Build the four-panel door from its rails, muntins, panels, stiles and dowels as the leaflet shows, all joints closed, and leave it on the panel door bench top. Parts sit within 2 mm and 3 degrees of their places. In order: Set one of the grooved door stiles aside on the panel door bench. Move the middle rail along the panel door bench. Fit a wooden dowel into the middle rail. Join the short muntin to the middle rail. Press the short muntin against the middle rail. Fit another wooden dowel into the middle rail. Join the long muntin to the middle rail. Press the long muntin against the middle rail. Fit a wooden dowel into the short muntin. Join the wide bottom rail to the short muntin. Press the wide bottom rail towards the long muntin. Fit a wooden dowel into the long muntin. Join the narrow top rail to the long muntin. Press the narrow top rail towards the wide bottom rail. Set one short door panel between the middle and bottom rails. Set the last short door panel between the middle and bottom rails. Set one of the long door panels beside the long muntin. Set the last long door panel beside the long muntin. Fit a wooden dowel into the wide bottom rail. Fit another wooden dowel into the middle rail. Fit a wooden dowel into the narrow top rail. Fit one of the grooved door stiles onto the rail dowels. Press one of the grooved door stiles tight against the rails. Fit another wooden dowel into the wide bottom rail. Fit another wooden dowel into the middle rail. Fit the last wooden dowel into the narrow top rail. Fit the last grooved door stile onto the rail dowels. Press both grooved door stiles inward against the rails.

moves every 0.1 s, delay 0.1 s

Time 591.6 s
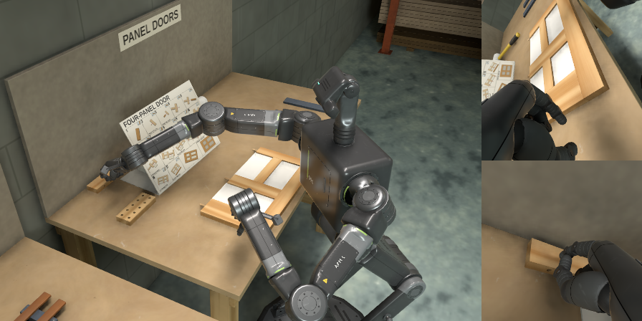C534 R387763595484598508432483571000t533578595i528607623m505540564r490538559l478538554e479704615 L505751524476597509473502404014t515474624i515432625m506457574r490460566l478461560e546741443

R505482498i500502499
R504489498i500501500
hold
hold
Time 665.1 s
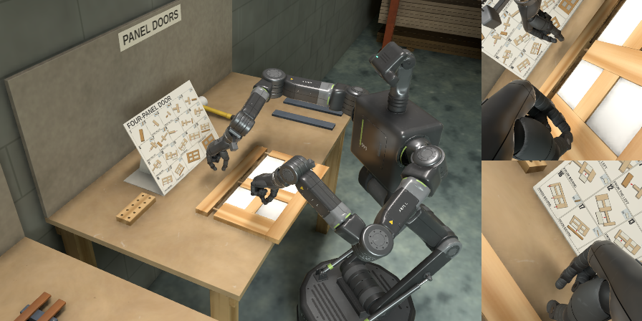C534 R483758615510599508401509510008t515529624i516561625m506544574r490540566l479539560e535701680 L525749556489599499565506424000t516460622i517449622m507456570r490460562l479460556e599737495

R503499503493481498500t500506499i501496499m500500499 L525506511499520503500t499506502i498492503m500500502
R504499503494481499500t501512496i502490496m500500497r500500498l500500498 L525506510499520502500m500500501r500500502l500500501
R504499503494481499500t499499500i499502500m500500501r500500501l500499500e509502519 L525506510499520502500
R503499503493481499500t499496502i498508503 L524506510499519503500
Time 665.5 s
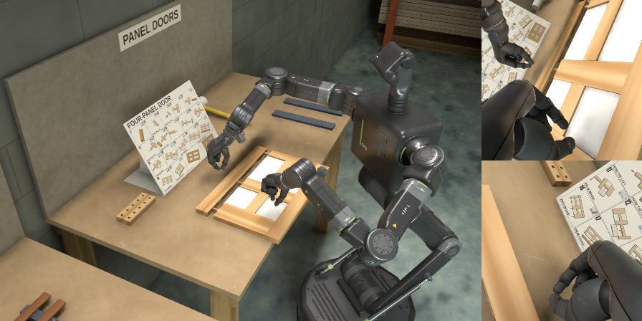C534 R484758616510599502402511482000t516539622i517551622m506544572r490540564l479540558e539703690 L534752560485599501540507409004t515466624i515439626m507457573r490460566l479461559e602740493

R502498503493482499500i498509503m500500502 L524505510498519503500
R503499503494482498500l500500501 L524507510498519502500
R503499503494481498500 L524506510499520502500
R503500503494481499500 L524506510499520502500
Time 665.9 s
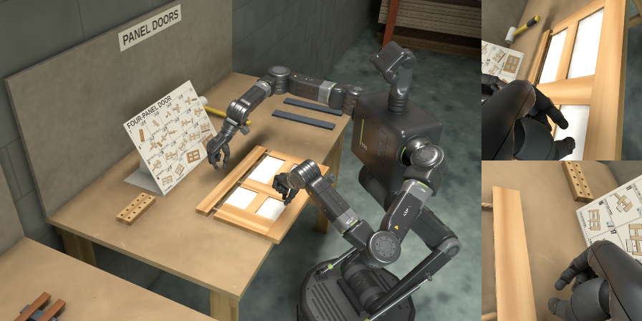C534 R485758618514599496412510453004t515533625i516560626m506544574r490540566l478539560e542705698 L545755566481598504510506401004t515466624i515439626m507457574r490460566l478461559e605742493

R503500503493481499500 L525506510499520502500
R503501502493481499500 L525505510499519502500
R503502503494481499500 L525505510499520503500
R503502503494481499500 L524505510498520503500
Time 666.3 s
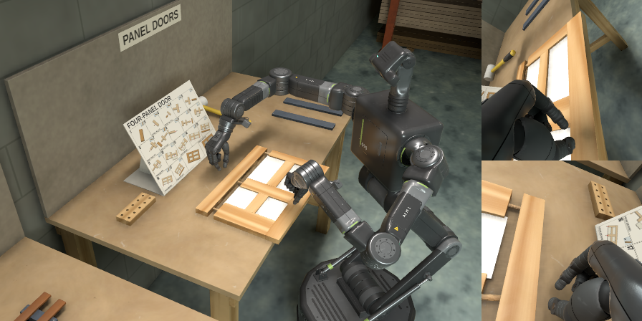C534 R486759619517598491428506431004t515533625i516560626m506544574r490540566l478539560e544709700 L554758570478597508482504402004t515466624i515439626m507457574r490460566l478461559e605744494

R503503502494481498500 L524506510499519503500
R503504502494482498500 L523506509499518502500
R503503501495485499500 L519505508499515502500
R502501501496489500500 L515504506499512501500
